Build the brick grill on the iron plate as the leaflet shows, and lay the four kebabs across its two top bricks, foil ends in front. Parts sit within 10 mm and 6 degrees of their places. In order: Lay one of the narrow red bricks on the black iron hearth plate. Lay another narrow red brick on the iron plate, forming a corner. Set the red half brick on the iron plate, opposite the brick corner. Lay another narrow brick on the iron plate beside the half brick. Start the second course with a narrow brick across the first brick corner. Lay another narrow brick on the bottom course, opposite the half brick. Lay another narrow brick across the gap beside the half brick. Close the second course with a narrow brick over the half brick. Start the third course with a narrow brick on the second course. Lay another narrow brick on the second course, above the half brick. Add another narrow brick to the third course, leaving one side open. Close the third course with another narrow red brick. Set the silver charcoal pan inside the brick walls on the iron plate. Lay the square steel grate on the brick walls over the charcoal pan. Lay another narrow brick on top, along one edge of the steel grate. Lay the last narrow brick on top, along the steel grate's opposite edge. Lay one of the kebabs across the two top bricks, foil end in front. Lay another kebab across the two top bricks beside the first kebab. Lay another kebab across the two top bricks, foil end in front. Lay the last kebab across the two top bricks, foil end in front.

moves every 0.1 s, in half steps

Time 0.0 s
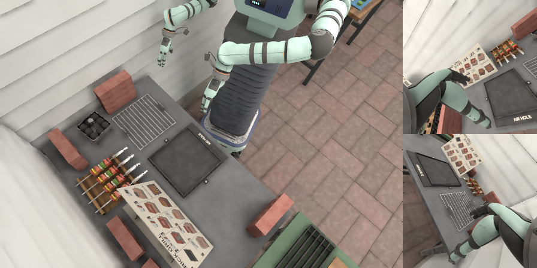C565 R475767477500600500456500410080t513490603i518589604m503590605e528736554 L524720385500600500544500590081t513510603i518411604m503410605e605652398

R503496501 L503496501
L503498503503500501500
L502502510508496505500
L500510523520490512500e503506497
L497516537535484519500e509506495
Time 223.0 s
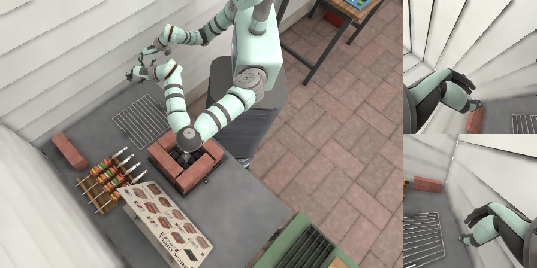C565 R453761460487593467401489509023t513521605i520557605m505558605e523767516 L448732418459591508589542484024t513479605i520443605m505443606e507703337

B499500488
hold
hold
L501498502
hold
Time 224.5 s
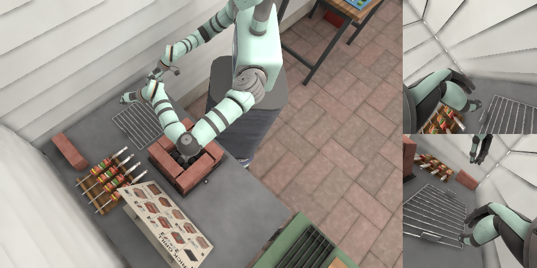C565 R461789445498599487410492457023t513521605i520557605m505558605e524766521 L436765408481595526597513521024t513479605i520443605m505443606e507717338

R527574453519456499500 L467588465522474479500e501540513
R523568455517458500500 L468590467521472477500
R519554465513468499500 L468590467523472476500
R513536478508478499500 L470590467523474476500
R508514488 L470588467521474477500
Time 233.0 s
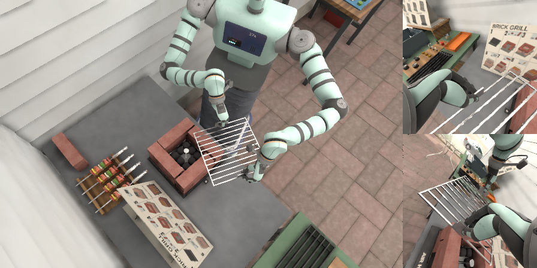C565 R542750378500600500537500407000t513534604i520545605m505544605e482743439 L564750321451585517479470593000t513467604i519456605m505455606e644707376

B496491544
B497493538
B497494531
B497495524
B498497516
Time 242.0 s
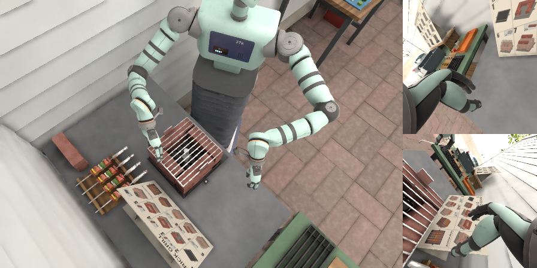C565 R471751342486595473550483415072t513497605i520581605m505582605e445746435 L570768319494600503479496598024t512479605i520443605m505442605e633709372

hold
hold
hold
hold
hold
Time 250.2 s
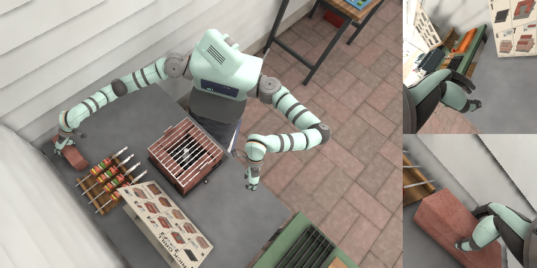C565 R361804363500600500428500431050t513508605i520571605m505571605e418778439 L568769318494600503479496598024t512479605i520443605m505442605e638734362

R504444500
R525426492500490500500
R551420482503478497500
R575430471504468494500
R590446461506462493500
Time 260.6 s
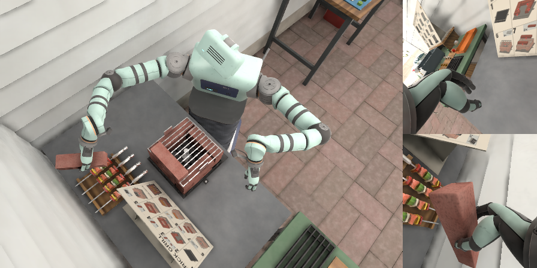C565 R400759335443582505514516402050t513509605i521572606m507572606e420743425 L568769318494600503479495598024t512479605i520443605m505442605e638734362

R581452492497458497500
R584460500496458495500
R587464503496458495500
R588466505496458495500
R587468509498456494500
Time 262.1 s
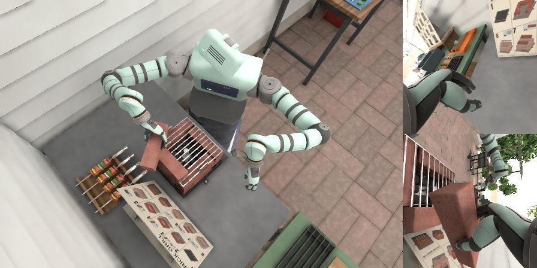C565 R474746350493584446598496480050t513508604i521572606m506571606e418746427 L568769318494600503479495598024t512479605i520443605m505442605e638734362

R579512544497458493500
R573520545497458497500
R569530546498456501500
R567536547501456502500
R566540548501458502500
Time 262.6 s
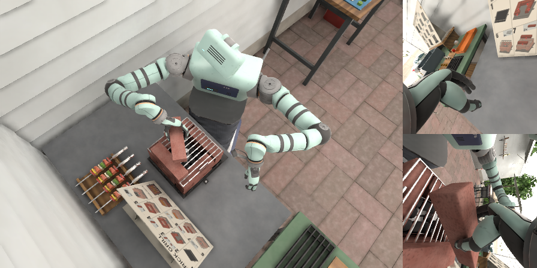C565 R495755361515583446598496521050t513508604i521571606m506571606e421755421 L568769318494600503479495598024t512479605i520443605m505442605e637734362

R566542548499458503500
R565542546499456503500
R565540546499456503500
R562540545499458503500
R560538543499460503500
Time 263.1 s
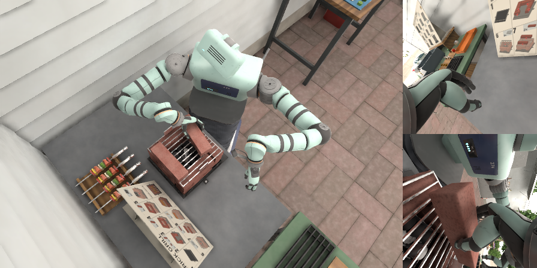C565 R514769373533583455581500559050t513508604i521572606m506571606e427765412 L568769318494600503479495598024t512479605i520443605m505442605e637734362

R548526535498468501500
R531514524500478500500
R514504514500490500500
hold
R498492505500500500500
hold
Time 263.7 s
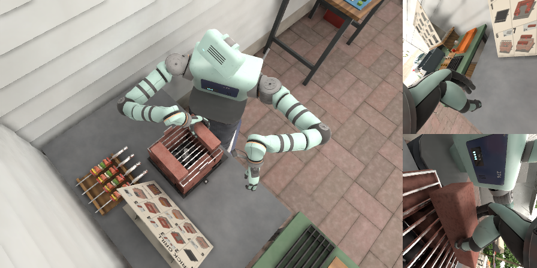C565 R520773377538583460572500569050t513508604i521572606m506571606e432769408 L568769318494600503479495598024t512479605i520443605m505442605e637734362

R498494505
R493502505496500495500
R491510504493500492500
R492514501494500496500
R494512502
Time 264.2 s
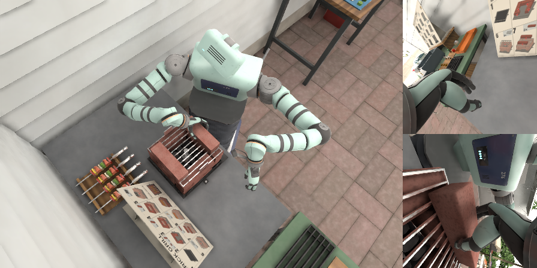C565 R519777376541580457572500569050t513508604i521572606m506571606e431774410 L568769318494600503479495598024t512479605i520443605m505442605e637734362

R497504503
R500496504
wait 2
R499498503t500530493i498486498m499484496
R499496503t500510499i499495500m500494499
Rt500499500i500501500m500501500
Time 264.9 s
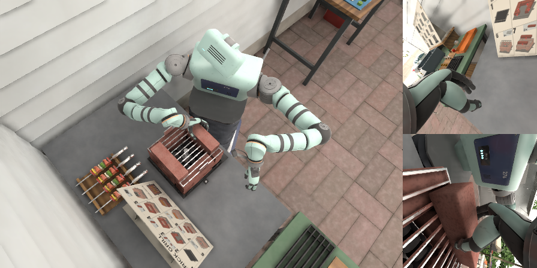C565 R519777376541580457572500569052t513507604i520572606m506572605e431775411 L568769318494600503479496598024t512479605i520443605m505442605e637734362

R499494503t500499500i501501500m500501500
R497490503t500499500i500502500m500502500
R497484503t500499500i500502500m500502500
R499464503t500495500i500506500m500505500
R497444503499502498500t499504500i499498500m500498500
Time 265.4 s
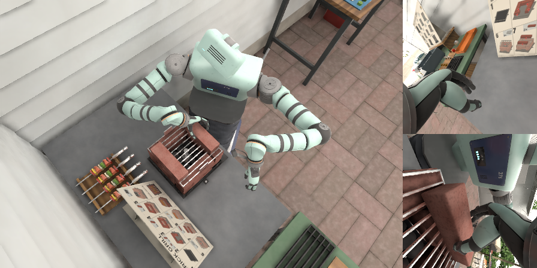C565 R519772376541580457572500569060t513503604i521577606m506576606e431771410 L568769318494600503479495598024t512479605i520443605m505442605e637734362

R486438497502508499500t499506500i499491500m500491500
R469444486504516500500t499511500m500488500
R442466471507528502500t500505500i500491500m500495500
R419490456511542500500t500505500m500495500
R408500452511548502500t500499500i500499500m500499500
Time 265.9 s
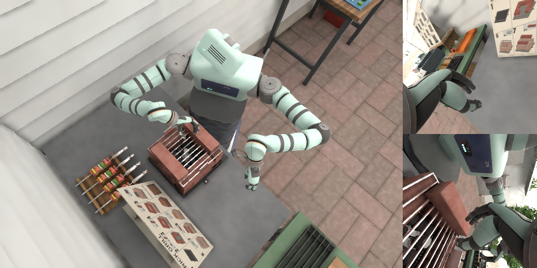C565 R504763368529584453588497548040t513512604i520565606m506566606e425762415 L568769318494600503479495598024t512479605i520443605m505442605e637734362

R408502450511548502500t501513498i499494499m499492498
R408502450511550502500t500501500i500499500m500499500
R408502450512550504500t500506499i500496499m500496499
R408504450512550504500t500497501i500502500m500502501
R407504448511550502500m500502500
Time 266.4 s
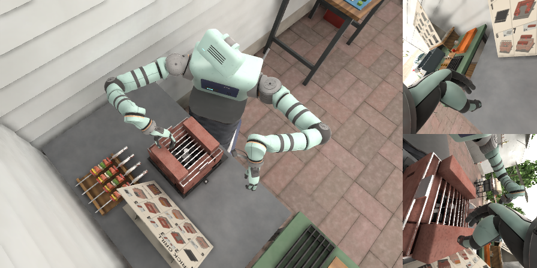C565 R478765353505590456600495502032t513517604i520562605m506562605e419757425 L568769318494600503479496598024t512479605i520443605m505442605e637734362

R407506448511550502500
R407508448512550504500
R409510447512548504500
R409512447512548504500
R409514447512550504500
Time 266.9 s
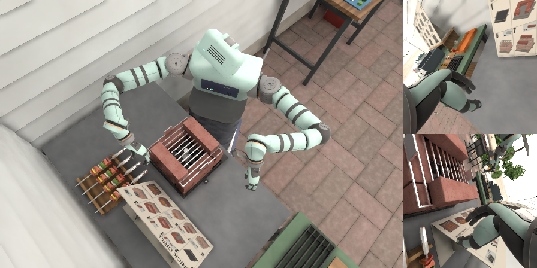C565 R452768338486595471590500457036t513515605i520564605m506564605e419753425 L568769318494600503479496598024t512479605i520443605m505442605e637734362

R409518447512550504500
R410518449512548504500
R415520451510546505500
R439536464506534504500
R464554480503520503500
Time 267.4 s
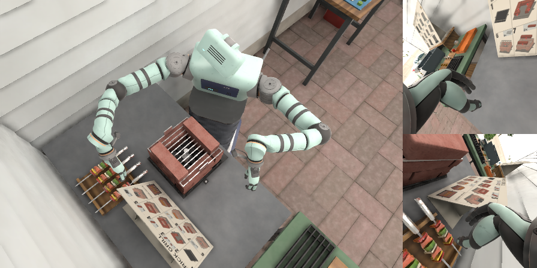C565 R430776326476596488567507426036t513515605i520564605m506564605e423752417 L568769318494600503479496598024t512479605i520443605m505442605e637734362

R482578492501510502500
R495596498
R505594496
R513582490
R519560484
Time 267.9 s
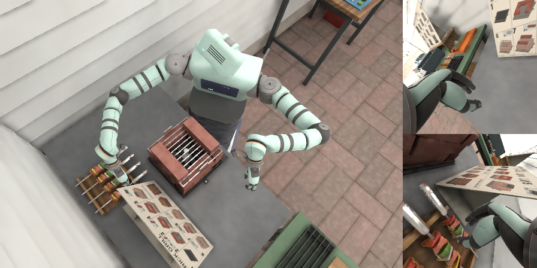C565 R431800323475596489565508425036t513515605i520564605m506564605e424764417 L568769318494600503479496598024t512479605i520443605m505442605e637734362

R521536481
R513516489
hold
hold
hold
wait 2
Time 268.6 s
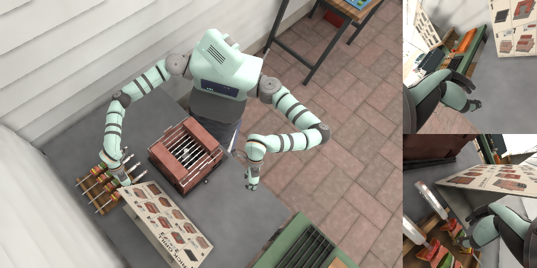C565 R433804320475596489565508425036t513515605i520564605m506564605e426766415 L568769318494600503479496598024t512479605i520443605m505442605e637734362

R500518504
R501538504502500499500t500504500i500498500m500497500
R501538502t500506500i500492500m500492500
R499530503i500489500m500489500 L499496503
R500516504t500501500i500495500m500495500
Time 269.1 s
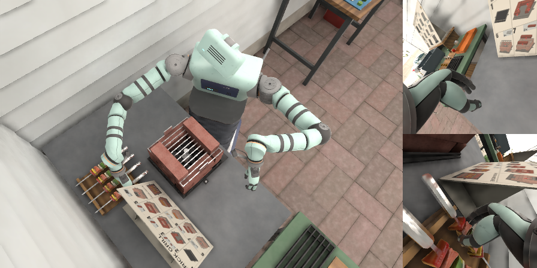C565 R433812320475596490565509425026t513519605i520558605m506558605e427770414 L568769318494600503479495598024t512479605i520443605m505442605e637734362

Rt500502500i500501500m500501500
Rt501507498i500501499m500500499
Rt501511498i500499499m500498499
R499498503t501509498i500497499
Ri500495500m500496499
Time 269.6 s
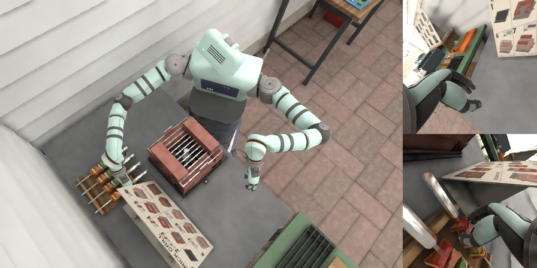C565 R433813320475596490565509425024t513521604i520558605m506558605e427771414 L568769318494600503479496598024t512479605i520443605m505442605e637734362

hold
hold
Ri499496499
hold
hold
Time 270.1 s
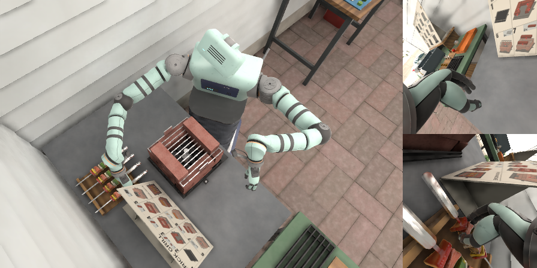C565 R433813320475596490565509425023t513521604i520557605m506557605e427771414 L568769318494600503479496598024t512479605i520443605m505442605e637734362

hold
hold
R497498503
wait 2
R500480504
R500460504
R498446507
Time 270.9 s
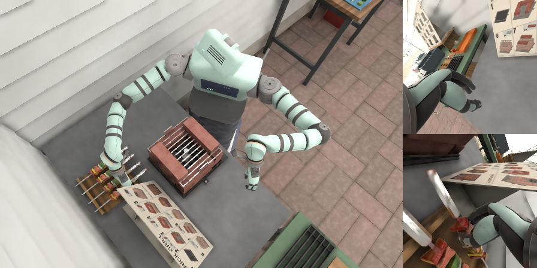C565 R433808320475596490565509425023t513521604i520557605m506558605e427769414 L568769318494600503479495598024t512479605i520443605m505442605e637734362

R497440514
R492436529499500503500
R487430539e480462521
R490414530500502500500
R495398515
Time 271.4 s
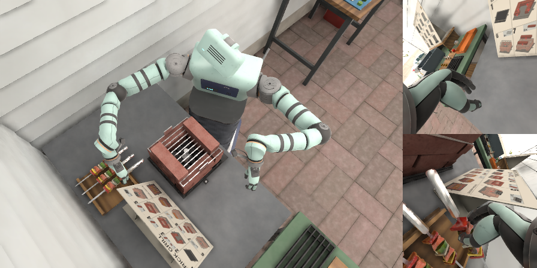C565 R431788327474596489565509424024t513521604i520557605m506558605e422759420 L568769318494600503479496598024t512479605i520443605m505442605e638734362

R500394506
R505396507
R522414519
R543436535
R563456551500498500500
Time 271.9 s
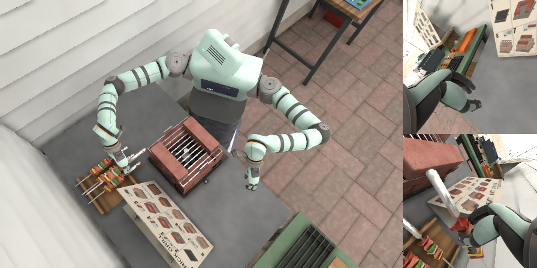C565 R438765332474596489565509424023t513521604i520557605m506558605e422747420 L568769318494600503479495598024t512479605i520443605m505442605e638734362

R576470563
R582480567
R584484566
R584484566501498497500
R584484566
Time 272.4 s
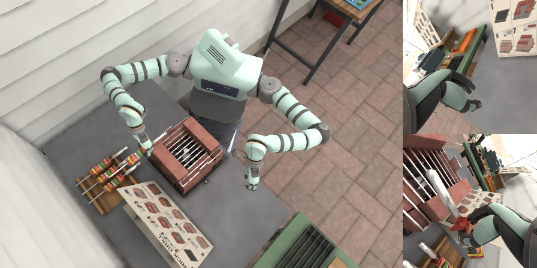C565 R461760349474596489565509425023t513521604i520557605m506558605e418742428 L568769318494600503479495598024t512479605i520443605m505442605e638734362

R584486566
R585488566
R585490566
R585492566
R584494566501498497500
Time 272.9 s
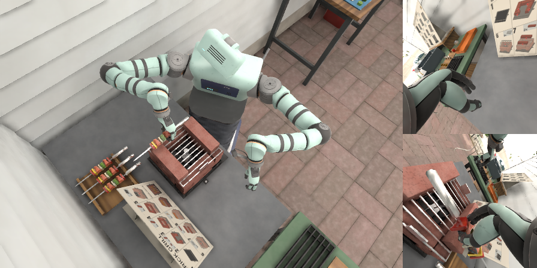C565 R484758367474596489565509425023t513521604i520557605m506558605e420735428 L568769318494600503479495598024t512479605i520443605m505442605e637734362

R578496564
R563504551
R543508535
R520506518
R505500507500498500500
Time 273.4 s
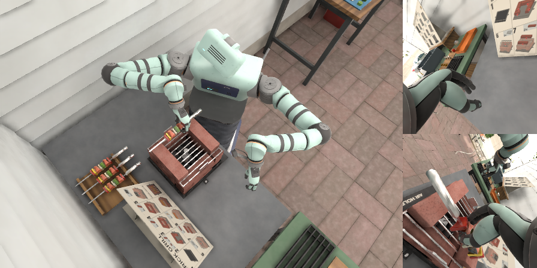C565 R496759376474596489566509425023t513521604i520557605m506558605e423730423 L568769318494600503479495598024t512479605i520443605m505442605e637734362

R500498504500498500500
hold
R499500503
R500516504499500498500
R498534507
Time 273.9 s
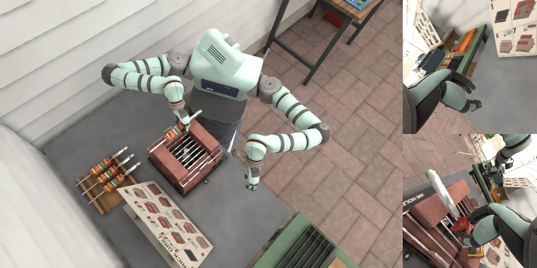C565 R496762377475596489567509426023t513521604i520557605m506558605e423731423 L568769318494600503479496598024t512479605i520443605m505442605e637734362

R496536506
R497532503
R499524503
R500516504
hold
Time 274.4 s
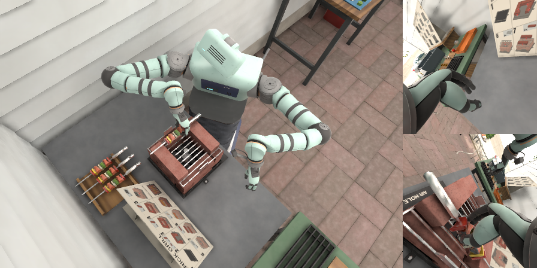C565 R496770377475596489567508426023t513521604i520557605m506558605e422736423 L568769318494600503479495598024t512479605i520443605m505442605e637734362

R499500503
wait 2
R499496503t501505499i500497499
Rt500502500i500499500m500499500
R499494503t500499500i500501500m500501500
Rt500499500i500501500m500502500
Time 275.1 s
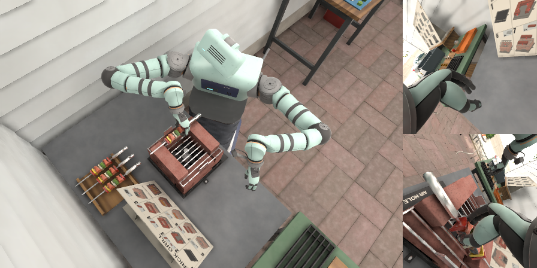C565 R496770377475596489567508426026t513520605i520558606m506558605e422736423 L568769318494600503479495598024t512479605i520443605m505442605e637734362

R499492503t500498500i500502500m500502500
R499486503t500498500i500503500m500503500
R499464503t500496500i500505500m500504500
R496444501t500496500m500504500
R483438494t500497500
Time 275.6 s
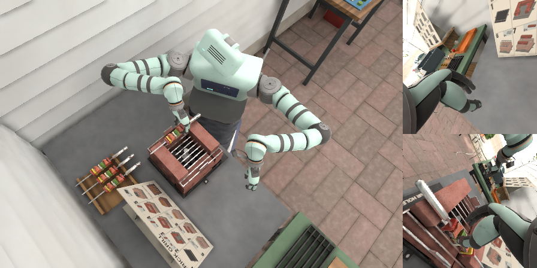C565 R495761376475596489567508426035t513516605i520563605m506563605e422732424 L568769318494600503479496598024t512479605i520443605m505442605e637734362

R466444483
R439468466
R418492450
R408500445
R407502444497502503500
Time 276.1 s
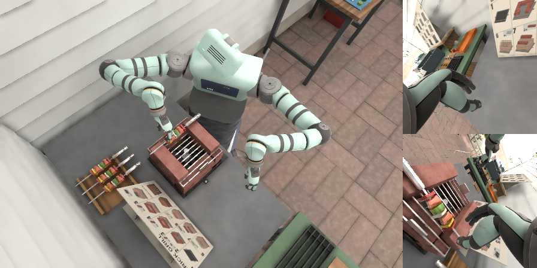C565 R476756364476596489567508426036t513515605i520564605m506564605e419734431 L568769318494600503479495598024t512479605i520443605m505442605e637734362

R407504444
R408508445
R411520447
R413534448497500503500
R422552453
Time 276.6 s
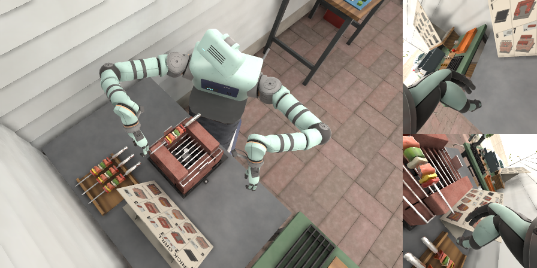C565 R452762348474596488566508426036t513515605i520564605m506564605e417741432 L568769318494600503479496598024t512479605i520443605m505442605e637734362

R428566459497502503500
R437578464
R445586468
R447588469
R445588470
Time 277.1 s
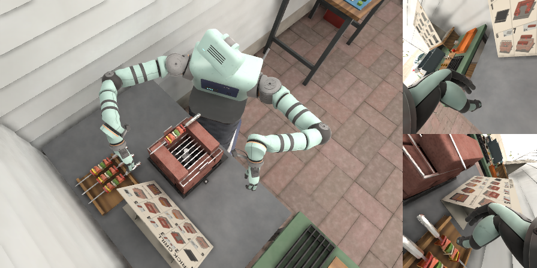C565 R435784338473596487566509425036t513515605i520564605m506564605e416753430 L568769318494600503479496598024t512479605i520443605m505442605e638734362

R447588469497500503500
R451584472
R460566479
R473546485
R489522494
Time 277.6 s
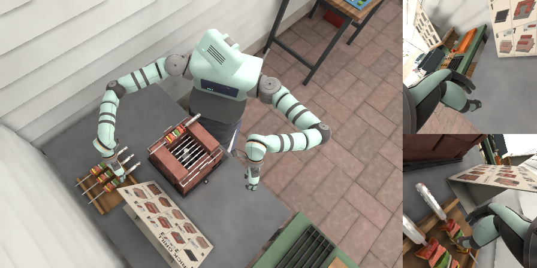C565 R424802331472595486566509425036t513515605i520564605m506564605e419764426 L568769318494600503479496598024t512479605i520443605m505442605e638734362

R498506501
hold
hold
hold
Re511528485
Re517548483
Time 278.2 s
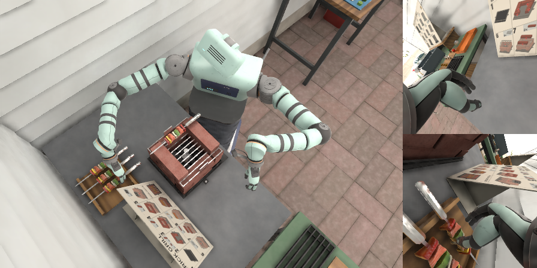C565 R424803331472595486565509425036t513515605i520564605m506564605e420767426 L568769318494600503479495598024t512479605i520443605m505442605e638734362

Re523552481
Re527552477
Re531552475
Re532548473
hold
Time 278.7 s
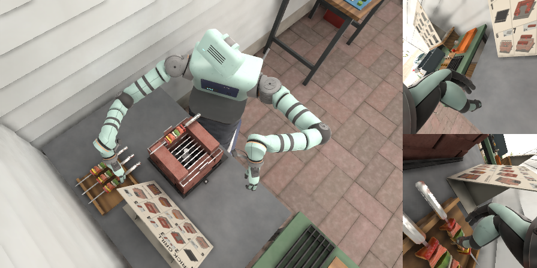C565 R424803331472595486566508425036t513515605i520564605m506564605e426780422 L568769318494600503479495598024t512479605i520443605m505442605e638734362

hold
hold
hold
hold
R496520501
R494542502498502501500t500504500i500497500m499497500
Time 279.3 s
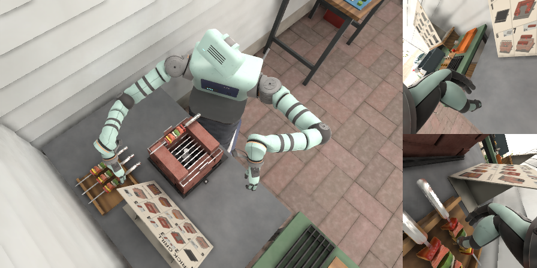C565 R424806331472595486565509425036t513515605i520564605m506564605e426782422 L568769318494600503479496598024t512479605i520443605m505442605e638734362

R496544501t500506500i500491500m499491500
R499534503i500490500m500490500
R500518504t500505500i500494500m500495500
Rt500502500i500499500m500500499
Rt501507499i500499499m500499499
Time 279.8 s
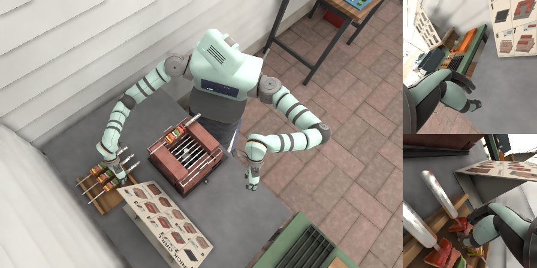C565 R424812331471595486565508424026t512519605i520557606m505557605e427786423 L569769318494600503479496598024t512479605i520443605m505442605e638734362

Rt501509498i499497499m500497499
hold
R499498503t501509498i499495499m500495499
hold
hold
R499472503
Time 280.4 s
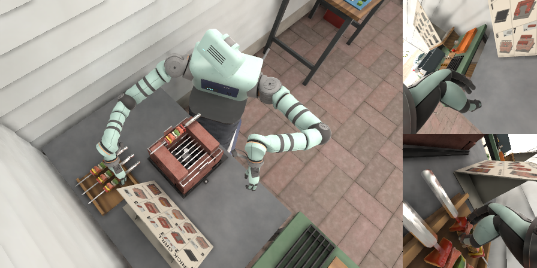C565 R423813331471595486565508424023t512521604i520556605m506557605e427786423 L568769318494600503479496598024t512479605i520443605m505442605e637734362

R501444502
R507418506
R515402511
R525400516e495460482
R536404520
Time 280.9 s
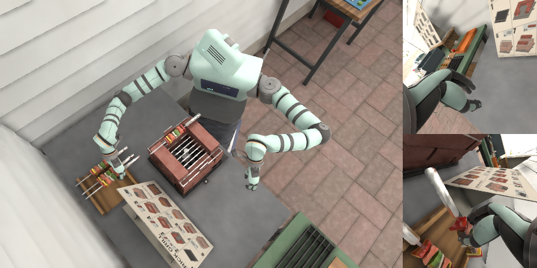C565 R427791332471595486565508424023t513521604i520557605m506557606e424776422 L568769318494600503479496598024t512479605i520443605m505442605e638734362

R543406522
R545408523
R548410524
R551410525
R556418530500498500500
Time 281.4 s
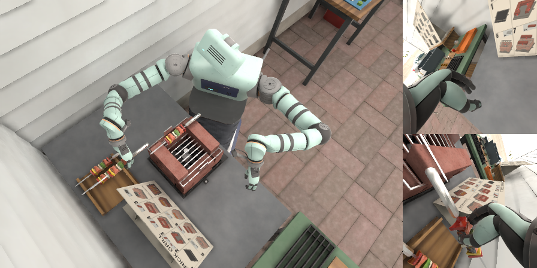C565 R440767338471595486565508424023t513521604i520557605m506557606e422762420 L568769318494600503479495598024t512479605i520443605m505442605e638734362

R565430535
R578450541
R588466543
R592478544e509482484
R593486546e513484478
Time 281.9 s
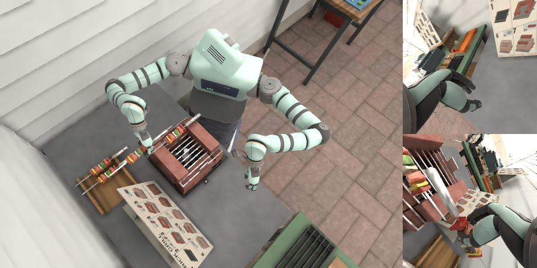C565 R462755348470594485565509424023t513521604i520557605m506557606e422752419 L568769318494600503479496598024t512479605i520443605m505442605e637734362

R593490546501498497500
R593490546
R595494547
R595496547
R595498545
